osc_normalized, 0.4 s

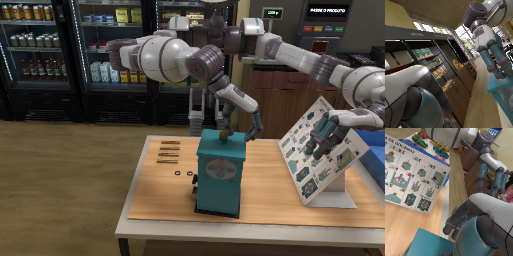R 833 48 303, -1 0 -100, 31 95 0, 36, tips 25 30 153, 34 86 154, 9 86 154. L 972 236 332, 19 -52 -83, -28 78 -56, 2, tips 22 -42 154, 24 -75 155, 9 -54 93. Base. Camera 1608 -92 764, -87 -1 -50, -2 100 1

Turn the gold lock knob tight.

[0.154, -0.081, 0.000, 0.000, 0.000, 0.000, 0.44, -0.016, 0.013, 0.000, 0.000, 0.000, 0.000, 0.000, 0.000, 0.000, 0.000, 0.000, 0.000, 0.000, 0.000, 0.000, 0.96, 0.000, 0.000, 0.000, 0.000, 0.000, 0.000, 0.000, 0.000, 0.000, 0.000, 0.000, 0.000]
